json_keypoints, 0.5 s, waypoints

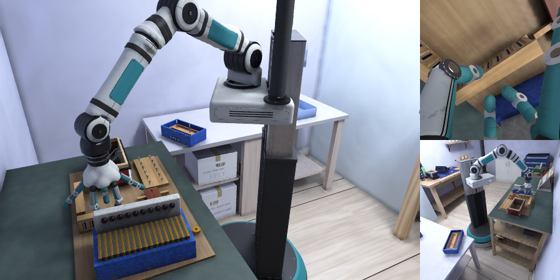R 437 501 930, 0 0 -100, -47 89 0, 37, tips 0 -28 146, 111 -36 131, 15 21 145, -15 21 145, -111 -36 131. Base. Camera 49 1211 1510, 10 -89 -44, -99 -11 -1
{"arm": {"points": [437.4, 501.4, 1049.5, 450.3, 475.9, 929.5, 423.7, 526.5, 929.5], "thumb": [0.0, -28.3, 146.1], "index": [111.0, -35.8, 131.1], "middle": [15.2, 20.9, 145.5], "ring": [-15.1, 20.7, 145.4], "little": [-111.0, -36.0, 131.0]}, "base": [0.0, 0.0, 0.000]}

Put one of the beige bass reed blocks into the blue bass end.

{"arm": {"points": [436.8, 500.2, 1020.1, 451.5, 472.9, 900.1, 422.0, 527.7, 900.1], "thumb": [0.0, -29.1, 146.9], "index": [113.0, -36.4, 129.0], "middle": [16.8, 23.6, 146.4], "ring": [-17.1, 23.1, 146.4], "little": [-112.9, -36.5, 129.1]}, "base": [0.0, 0.3, 0.000]}
